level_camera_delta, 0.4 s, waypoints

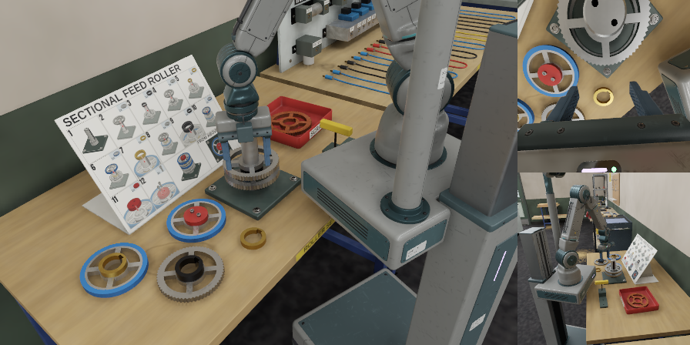R -62 532 766, 1 100 0, 100 -1 10, 74. Base. Camera 682, -4 59 80, 100 7 0

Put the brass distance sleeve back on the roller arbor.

R501574431499435500500 B500500500
